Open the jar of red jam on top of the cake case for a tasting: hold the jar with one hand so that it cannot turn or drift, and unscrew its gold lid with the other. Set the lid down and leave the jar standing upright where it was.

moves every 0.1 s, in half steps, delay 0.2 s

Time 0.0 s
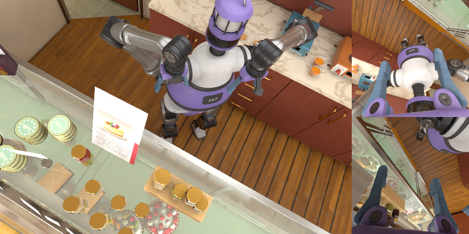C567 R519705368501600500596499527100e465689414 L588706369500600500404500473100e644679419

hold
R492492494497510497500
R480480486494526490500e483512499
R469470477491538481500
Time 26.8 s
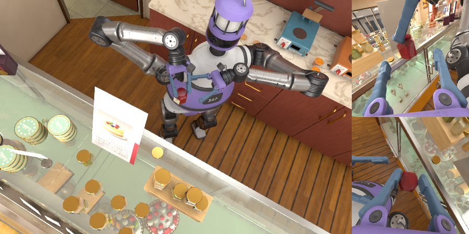C567 R531719367523577440406500465040e449706429 L545730379408510463463500593100e674718386

R480462411500482500500
R479460406497482500500
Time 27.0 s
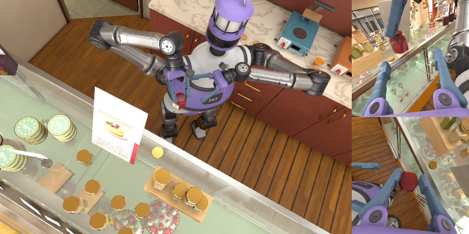C567 R530717361525577441408500462040e449705424 L546730380408510463463500593100e676717387

R480460404497482500500
R478458408500482500500
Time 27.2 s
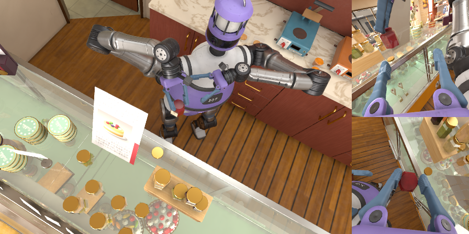C567 R528713351529577443411500455040e449705418 L546730380408510463463500593100e676717387

R474458409500484500500
R465456414497486500500
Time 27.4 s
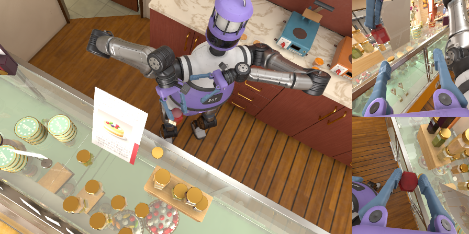C567 R525707338534577446415500447040e450704412 L546730380408510463463500593100e676717387

R454454420497486500500
R441454432497488500500
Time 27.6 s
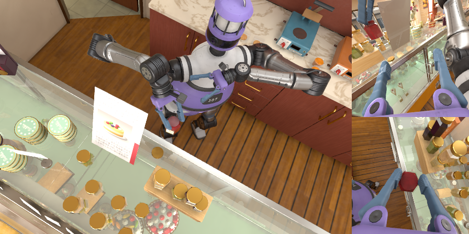C567 R521703327537577448418500442040e452702406 L546730380408510463463500593100e676717387

R429454443499490498500
R418454458500494500500
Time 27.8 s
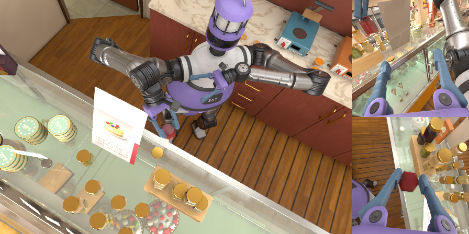C567 R516698319540577450422500438040e454701401 L546730380408510463463500593100e676717387

R411456471
R406460487498500501500
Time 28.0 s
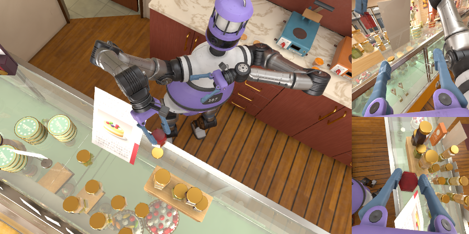C567 R507693313542577452424501435040e455701397 L546730380408511463463500593100e676717387

R401462502498502501500
R399468512500504500500
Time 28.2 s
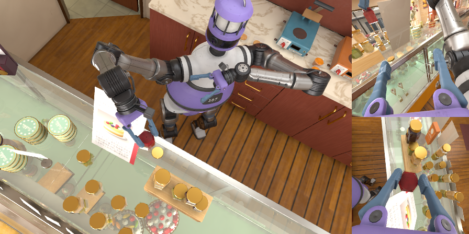C567 R497689310542577452424500435040e457700394 L546730380408511463463500593100e676717387

R398474514500506500500
R397484513500506500500
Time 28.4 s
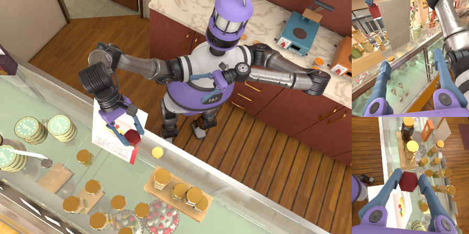C567 R485685310542576451424500435040e457700394 L546730380408510463463500593100e676717387

R397496510500508500500
R399514506501508502500
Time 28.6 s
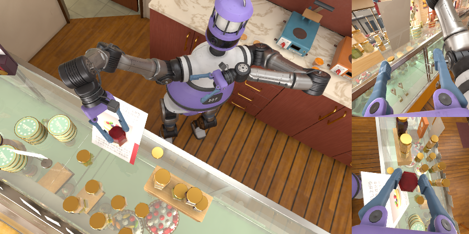C567 R474683312541576450423500437040e458699393 L546730380408511463463500593100e676717387

R403534502501508502500
R417554496500508500500e463542506
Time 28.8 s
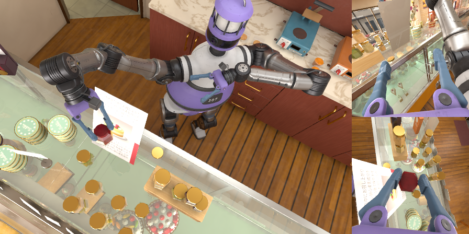C567 R462683313540576449421500439040e458700392 L546730380408510463463500593100e676717387

R434574491498508501500e444558515
R451582487498506501500
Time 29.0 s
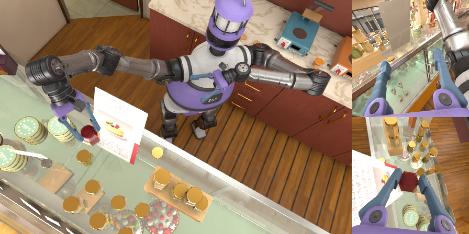C567 R452688312538577448419500441040e456701392 L546730380408510463463500593100e676717387

R464582486500506500500
R474576488502506499500
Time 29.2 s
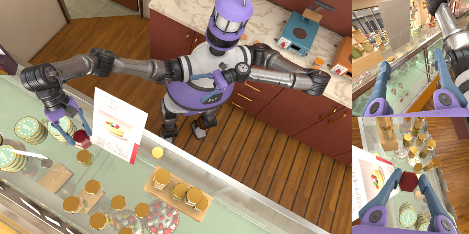C567 R446694312537576447418500443040e450708393 L546730380408511463463500593100e676717387

R478570490
R479564492500504500500
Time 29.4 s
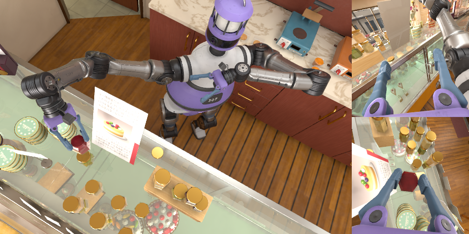C567 R442704310536576446417500445040e444715395 L546730380408511463463500593100e676717387

R482558495
R488550495501502502500
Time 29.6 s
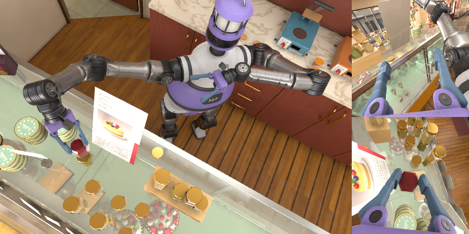C567 R440712309535576446416500446040e441722396 L546730380408511463463500593100e676717387

R493544498
R497538500
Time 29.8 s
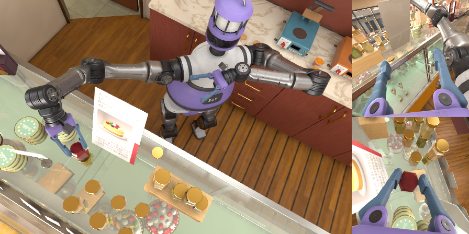C567 R437720308534576445415500447040e438728396 L546730380408511463463500593100e676717387

R498530501
R501522502
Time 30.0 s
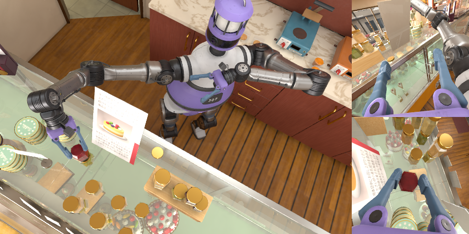C567 R437724307534577445415500448040e437733396 L546730380408511463463500593100e676717387

R501514502
R500508500
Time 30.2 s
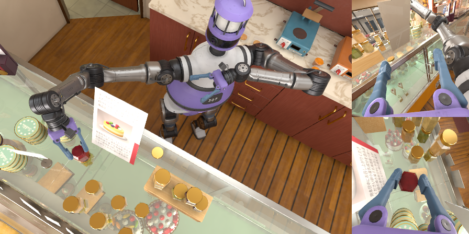C567 R436728307534577445415500448040e436738396 L546730380408511463463500593100e676717387

hold
hold
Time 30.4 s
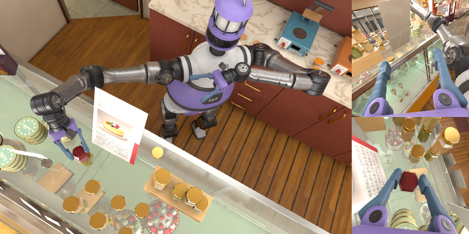C567 R436730307534577445415500447040e435740395 L546730380408511463463500593100e676717387

hold
R502504499500500500532
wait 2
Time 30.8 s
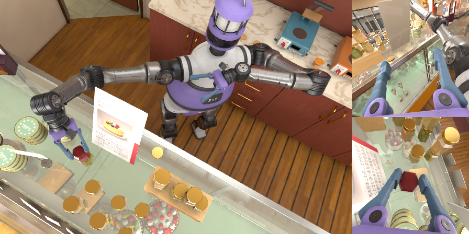C567 R436730307534577445415500447040e435740395 L546730380408510463463500593100e676717387

hold
hold
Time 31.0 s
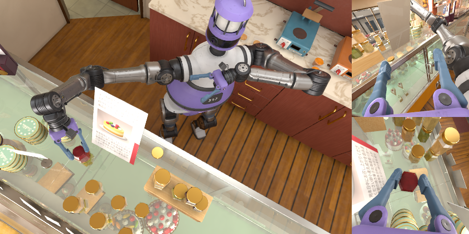C567 R437730307534576445415500448043e435741395 L546730380408510463463500593100e676717387

hold
R498490501500500500505
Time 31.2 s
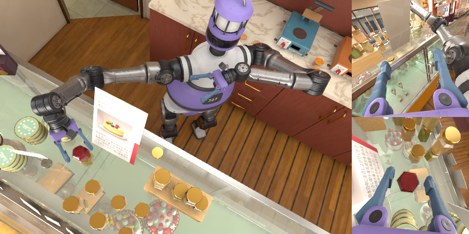C567 R437730307534577445415500447072e435741395 L546730380408511463463500593100e676717387

R497474503
R495456510500500500505 L500500500
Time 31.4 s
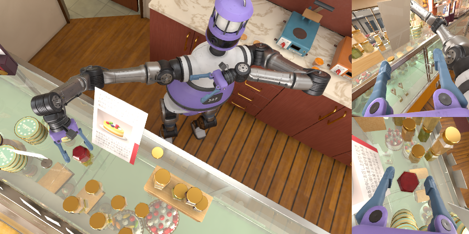C567 R437730307534577445415500447072e435741395 L546730380408511463463500593100e676717387

R489438521
R484430530500500500503
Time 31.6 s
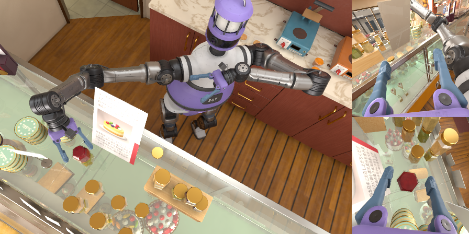C567 R436728307534577445415500447077e436737396 L546730380408511463463500593100e676717387

R481430533
R481440530
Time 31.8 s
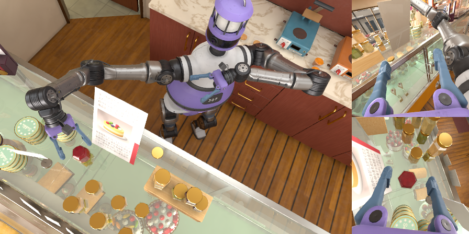C567 R436723309534577445415500447082e437730397 L546730380408510463463500593100e676717387

R484448527
R489464518
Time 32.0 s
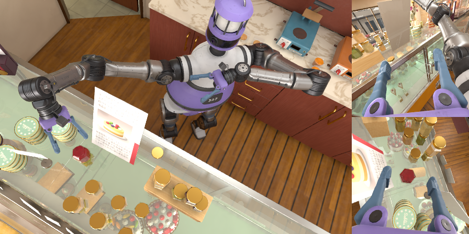C567 R433713313534577445415500447085e440723398 L546730380408510463463500593100e676717387

R495484507
R498498501
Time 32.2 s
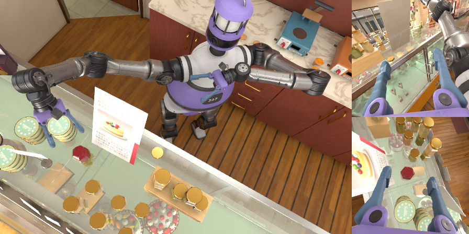C567 R431707316534577445415500447085e442718398 L546730380408510463463500593100e676717387

hold
hold
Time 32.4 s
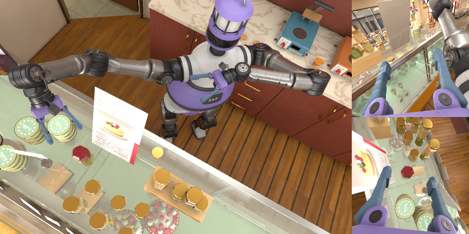C567 R431705317534577445415500447085e443716398 L546730380408510463463500593100e676717387

hold
hold
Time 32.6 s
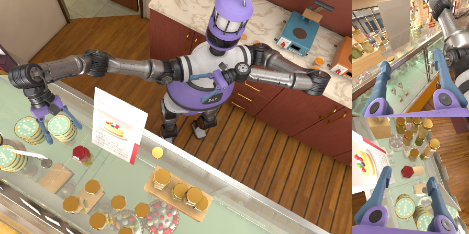C567 R430705317534577445415500447085e443717398 L546730380408511463463500593100e676717387

hold
hold
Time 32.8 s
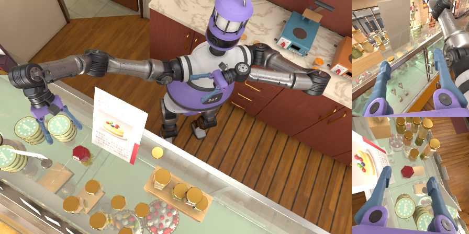C567 R430705317534577445415500447085e443717398 L546730380408511463463500593100e676717387

hold
hold
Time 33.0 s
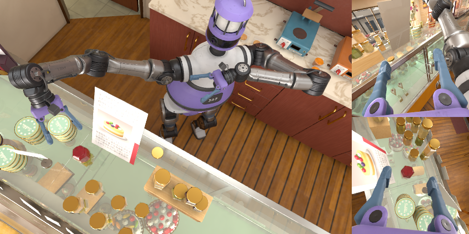C567 R430705317534577445415500447085e443717398 L546730380408511463463500593100e676717387

hold
hold
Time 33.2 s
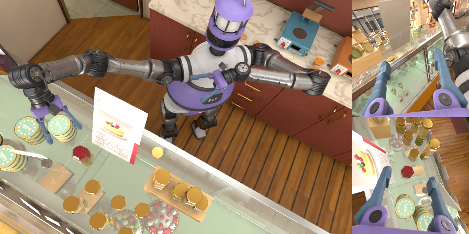C567 R430705317534577445415500447085e443717398 L546730380408511463463500593100e676717387

hold
hold
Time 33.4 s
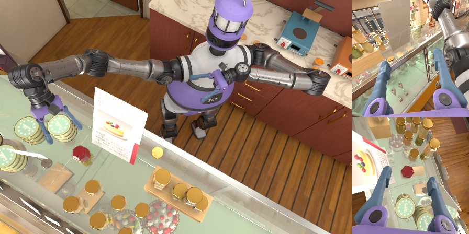C567 R430705317534577445415500447085e443717398 L546730380408511463463500593100e676717387

done
